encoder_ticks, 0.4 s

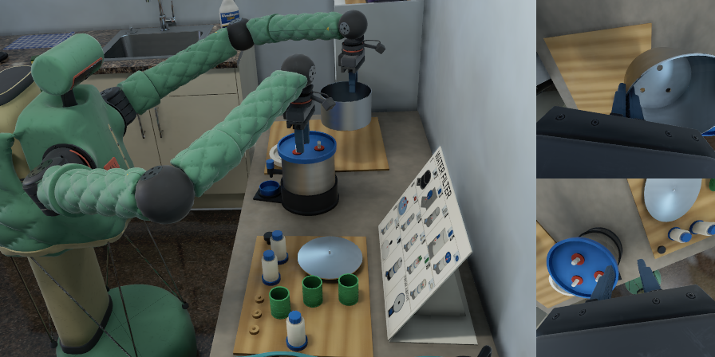R joints 113 38 -93 100 -71 98 -103, 753 -121 263, 1 0 -100, -24 -97 -1, 41. L joints 110 38 -94 78 -77 101 -158, 904 252 259, 0 0 -100, -32 -95 0, 3. Torso joints 473. Base. Camera 832 -1430 984, -12 84 -53, 99 9 -8
3334,2480,996,3188,1242,3158,880,41,3296,2475,979,2930,1171,3193,248,3,473,0,0,2048

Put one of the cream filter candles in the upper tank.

3303,2608,988,3287,1207,3149,771,41,3324,2436,1015,2989,1215,3223,311,0,474,0,0,2048
